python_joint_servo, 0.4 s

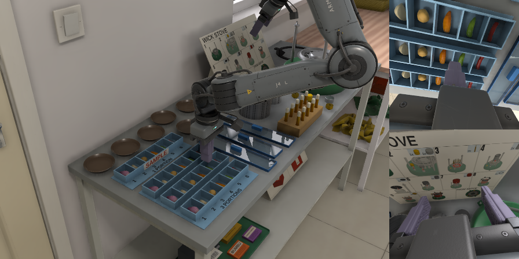R joints 5 64 -40 133 -53 -64 109, 349 -277 255, 48 -7 -87, 8 -99 12, 94. L joints -38 -4 21 111 -34 -71 14, 171 323 66, 0 0 -100, 1 -100 0, 0. Torso joints 628. Base. Camera -356 1075 739, 51 -67 -53, -80 -60 0
right.servo_j([0.093, 1.111, -0.696, 2.327, -0.920, -1.115, 1.908])
right.gripper.move(0.094)
left.servo_j([-0.661, -0.063, 0.371, 1.938, -0.588, -1.241, 0.243])
left.gripper.move(0.000)
torso.move(0.628)
base.move(0.000, 0.000, 0.000)

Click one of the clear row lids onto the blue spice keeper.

left.servo_j([-0.600, -0.055, 0.463, 1.855, -0.670, -1.214, 0.203])
